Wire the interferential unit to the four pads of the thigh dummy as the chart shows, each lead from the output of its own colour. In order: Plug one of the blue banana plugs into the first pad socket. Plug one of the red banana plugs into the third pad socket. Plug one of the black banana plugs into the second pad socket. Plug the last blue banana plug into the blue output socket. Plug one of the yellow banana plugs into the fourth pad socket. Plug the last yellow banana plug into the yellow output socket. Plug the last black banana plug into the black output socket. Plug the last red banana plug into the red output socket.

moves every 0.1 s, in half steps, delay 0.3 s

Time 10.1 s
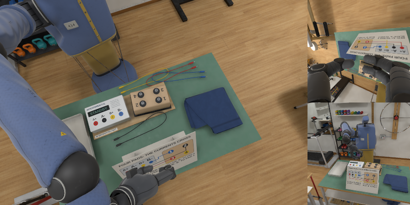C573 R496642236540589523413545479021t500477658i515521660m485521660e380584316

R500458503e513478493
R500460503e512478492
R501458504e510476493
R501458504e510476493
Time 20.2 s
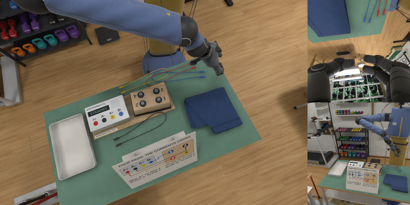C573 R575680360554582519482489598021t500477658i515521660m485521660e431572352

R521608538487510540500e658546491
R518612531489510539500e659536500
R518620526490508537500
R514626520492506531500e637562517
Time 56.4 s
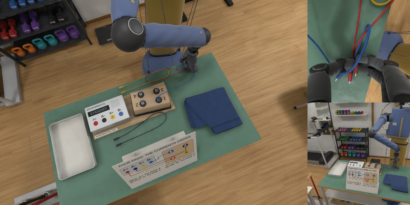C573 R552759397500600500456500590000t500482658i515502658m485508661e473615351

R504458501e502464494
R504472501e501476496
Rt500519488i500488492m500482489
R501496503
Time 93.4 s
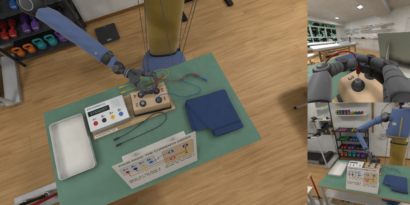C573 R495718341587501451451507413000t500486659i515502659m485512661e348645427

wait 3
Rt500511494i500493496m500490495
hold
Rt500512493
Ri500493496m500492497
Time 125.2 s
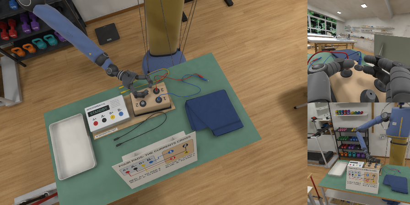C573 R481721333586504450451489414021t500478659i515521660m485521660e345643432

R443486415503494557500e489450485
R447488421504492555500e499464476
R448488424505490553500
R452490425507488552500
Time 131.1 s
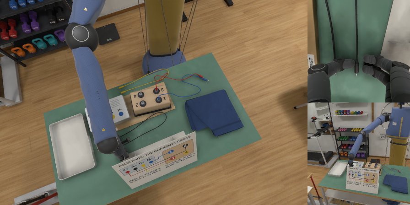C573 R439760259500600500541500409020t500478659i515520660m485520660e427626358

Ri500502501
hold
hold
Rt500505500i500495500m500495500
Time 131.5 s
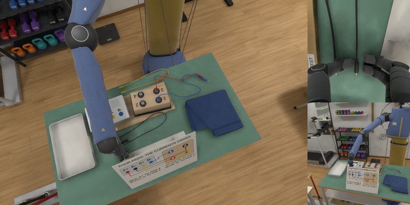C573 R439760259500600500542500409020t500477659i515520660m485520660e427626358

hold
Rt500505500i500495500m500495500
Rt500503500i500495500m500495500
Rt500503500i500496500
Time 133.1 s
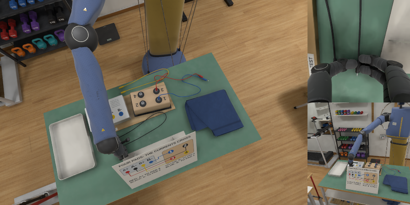C573 R439760259500600500541500409002t500486657i515509659m485512658e427626358

R500470506t500514493
R500460504t500511494i500490495m500490495
R502454505t500511494m500490495e501476492
R502462507
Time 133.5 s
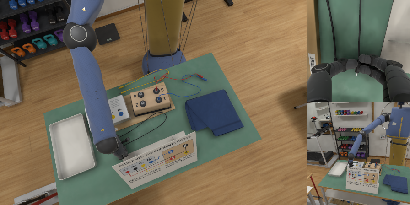C573 R438758259500600500541500409002t500486657i515509660m485512660e424624358

hold
R502494505
Rt500509496i500492496m500492496
R501496503t500506497i500493497m500494497
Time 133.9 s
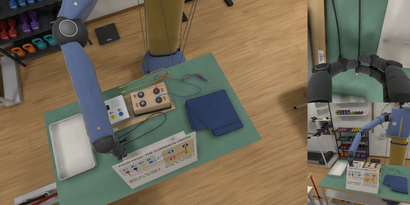C573 R439751259500600500541500409002t500486657i515509660m485512660e420618358

Rt500504498i500495498m500495498
Rt500503499i500496498m500497499
hold
R505486509
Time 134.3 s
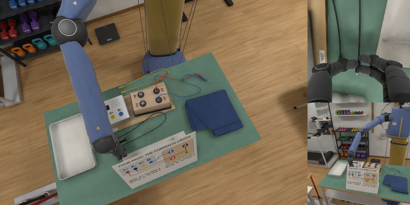C573 R439751259500600500541500409003t500486658i515510661m485512660e420618358

R511470517
R513450527498504493500
R515432538495508479500e403462529
R519422546495512470500
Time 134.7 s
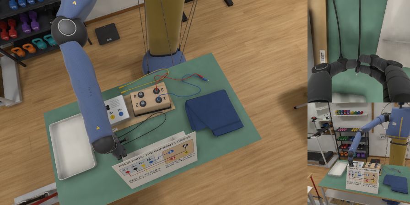C573 R439750260500600500541500409003t500485659i515510661m485512661e417616358

R522426547494516461500
R523434546495518453500
R521440549494518448500
R527440556495518442500
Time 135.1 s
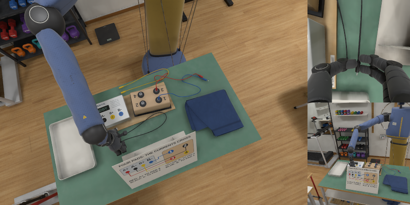C573 R443736267514599496535491407004t500485659i515510661m485512661e392609368

R533442564497520437500e388540604
R534448567499518437500
R536456568500516440500
R535468565501514442500
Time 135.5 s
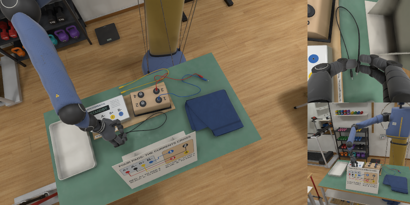C573 R449723278548587487515477404004t500485659i515510661m485512661e366614389

R535476565503512443500
R535480563502510445500
R533486563503508449500
R533492564502508451500
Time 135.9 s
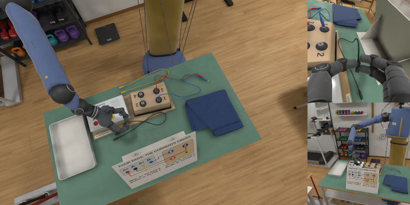C573 R457715291576562480494476403003t500485659i515510661m485512661e352624409

R535494563504506452500e490562558
R538498567503504454500e499566553
R543498571503504454500e503568553
R542504574504504457500e509574553
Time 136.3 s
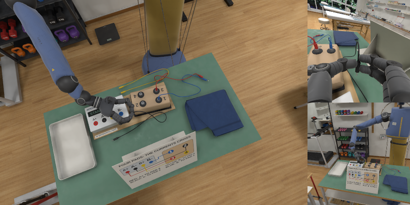C573 R465712304591534476481482403003t500485659i515509661m485512661e347636423

R534516561502502468500
R523532541501500481500
R514534520m500496498
R505530509
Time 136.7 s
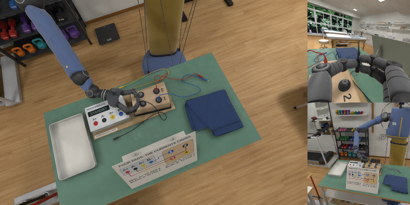C573 R473711318596507474475492404003t500485659i515509661m485512661e348648433

R503516503
hold
hold
hold
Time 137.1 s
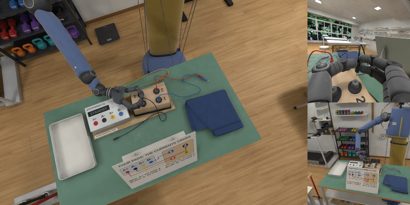C573 R475718322597501475475493403003t500485659i515509661m485512661e350653434

hold
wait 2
R502498501
R503498499
hold
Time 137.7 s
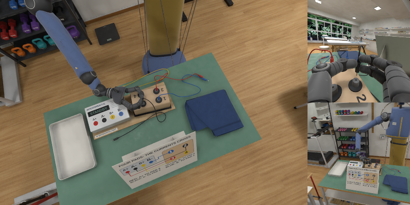C573 R475718322597501475475493403003t500485659i515509661m485512661e350653434

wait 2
R503498503
R500504504
R500508504
R500508504501500498500
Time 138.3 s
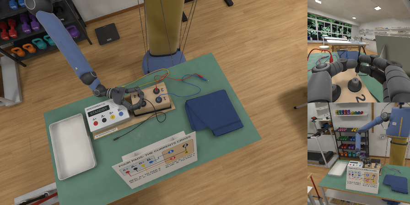C573 R475719321597501475475493403003t500485659i515509660m485512661e350653433

R501508503
R501508503
R502506501
R502506501
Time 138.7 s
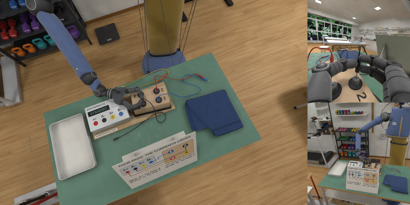C573 R475721322597501475475494403003t500485659i515509660m485512661e351655434

R501506503
R500506504
R500508504
R501512503
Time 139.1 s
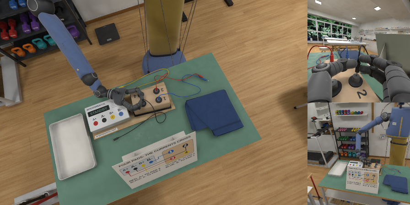C573 R475723321597500475475494403003t500485659i515509660m485512661e352656433

R501514503
R501514503m500496498
R501514503t500505497i500495497
R503514503t500506497
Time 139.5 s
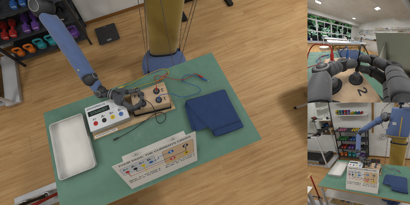C573 R475725322597500475475494403003t500485659i515510661m485511660e353657433

R503516503i500494497m500496498
R503518503
R501498503t500507496i500493496m500495498
hold
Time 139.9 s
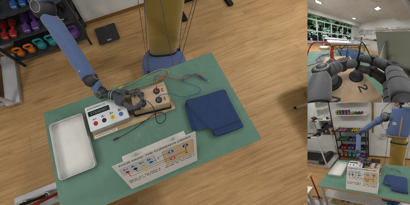C573 R475726322597500475475494403003t500485659i515510661m485511660e354658433

hold
Rt500509495i500492496m500494497
R503498503
hold
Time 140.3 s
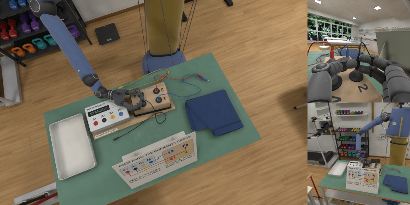C573 R475726321597500475475494403003t500484659i515510661m485510660e353658433

Rt500510494i500491495m500493496
R503500503
R503504503t500511494m500492496
hold
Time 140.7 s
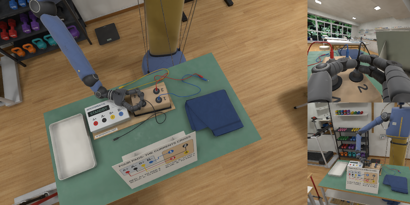C573 R475726321597501475475494403003t500485659i515510661m485511660e353658433

Rt500512493i500490494
Ri500489494m500491495
hold
Rt500513492i500489493m500490494
R501506503
R501510503t500514491i500488493
R501514503
R501518503t500515491i500487492m500489494
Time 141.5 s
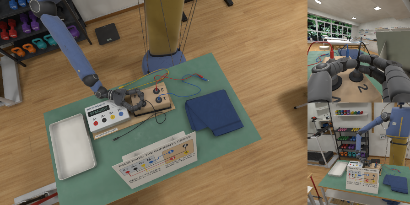C573 R475726321597500475475494403003t500485659i515510661m485511660e353658433

R500524504
R500528504501502503500t500516490i500486491m500488493
R501498503502500501500
R501498503502500501500
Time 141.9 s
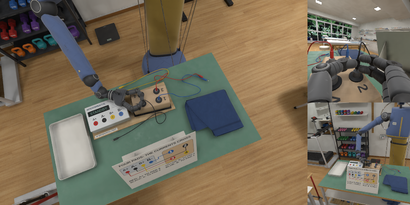C573 R475726321597500475475493403003t500485659i515510661m485510660e354658433

Rt500517489i500485491m500487492
hold
hold
hold
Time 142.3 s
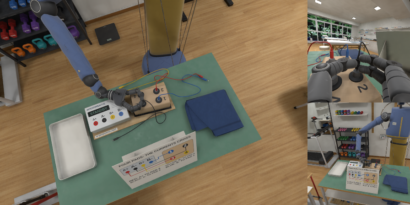C573 R475726321597500475475494403003t500485659i515510661m485510660e353658433

R502502505499500502500
hold
R501504503
hold
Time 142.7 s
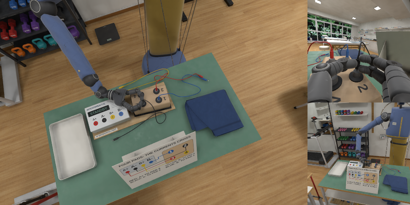C573 R475726322597501474474493404002t500485659i515510661m485510660e353658434

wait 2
R500506504
R500510504502500501500
R500514504
R500518504
R500524504
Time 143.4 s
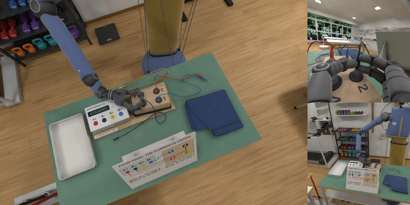C573 R475726321597501474475493404002t500485659i515510661m485510660e353658433

R500528504
R502498501500500500500
R501498503502500501500
hold
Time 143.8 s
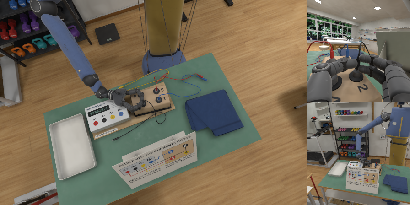C573 R475726321597500475475493404002t500485659i515510661m485510660e354658433

hold
hold
hold
R502502505
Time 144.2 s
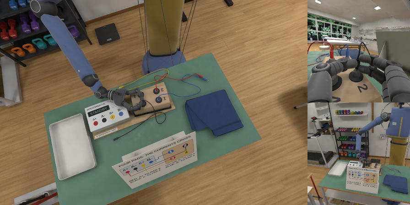C573 R475726321597501475475494403002t500485659i515510661m485510660e353658434

hold
R500504504
hold
hold
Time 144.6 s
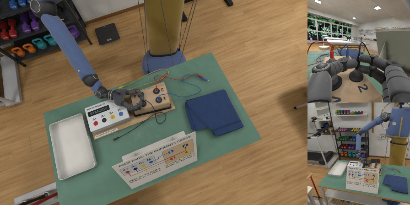C573 R475726322597500475475494403002t500485659i515510661m485511660e353658434

hold
R502508505502500501500
R502512505
R500516504501500503500
R500520504
R500526504
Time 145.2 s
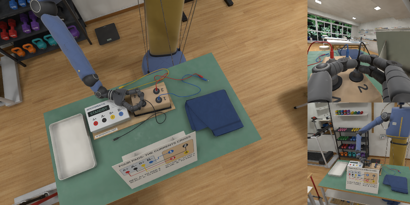C573 R475726322597500475475494403002t500485659i515510661m485511660e353658434

R500530506
R500536506
R501498503502500501500
hold
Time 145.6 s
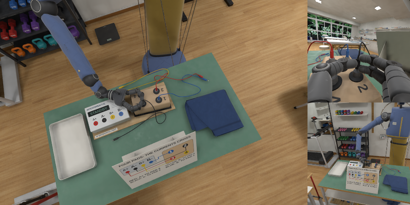C573 R475726322597501475475493404002t500485659i515510661m485511660e354659433

R502500501
hold
hold
hold
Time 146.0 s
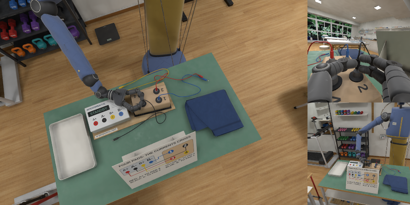C573 R475726321597501475475494403002t500485659i515510661m485510660e353658434

R502502505
R500504504502500501500
R500504504
hold
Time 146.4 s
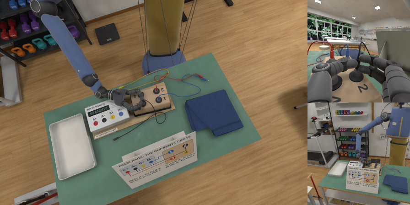C573 R475726322597501475475494403002t500485659i515510661m485511660e353658434

hold
R500506504
R500508504499500502500
R500512504
R500516504500500500500
R500522504
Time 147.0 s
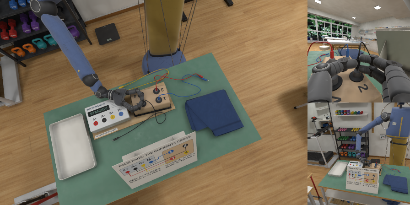C573 R475726322597501475475494403002t500485659i515510661m485511660e353658434

R500526504
R500530504
R500536504
R501498503502500501500
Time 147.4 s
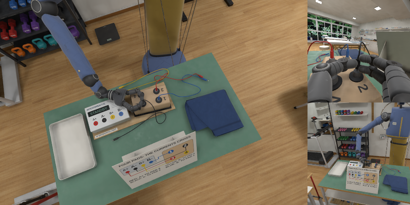C573 R475726322597500475475493403002t500485659i515510662m485511660e354659434

hold
R502500501
hold
hold
